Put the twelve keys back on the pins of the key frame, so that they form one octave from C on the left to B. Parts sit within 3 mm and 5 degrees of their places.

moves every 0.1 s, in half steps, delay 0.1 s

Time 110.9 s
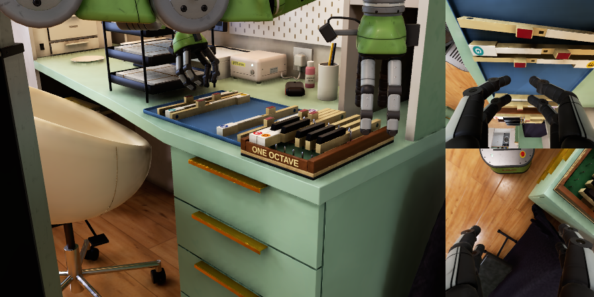C521 R557558443500600500519500598126t518426647i518574647m482574647r482426647e486509416 L483579592530589466575500567030t519523647i518477647m482478646r482522646e452523536

L498500499500500500500
hold
hold
L497512497t500503500i500497500m500496500r500504500
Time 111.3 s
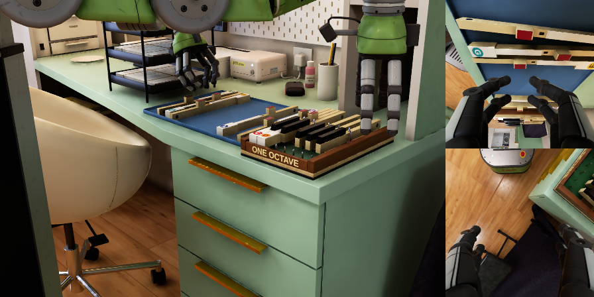C521 R557558443500600500519500598126t518426647i518574647m482574647r482426647e486509416 L483579592530589466575500567030t519523647i518477647m482478646r482522646e452524536

L497526497
L497532497i500497500
L498530499500500500500
L498526499
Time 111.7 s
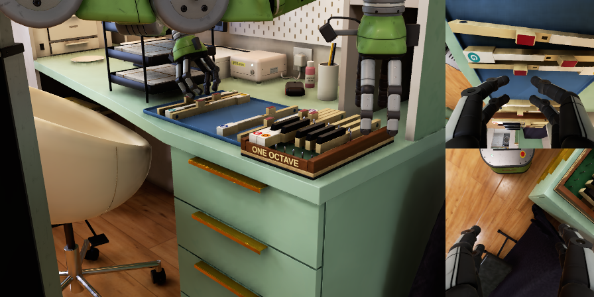C521 R557558443500600500519500598126t518426647i518574647m482574647r482426647e486509416 L483585591530589466575500566036t519526647i518474647m482474646r482526646e452526536

L498520499
L498514499
L497510497
hold
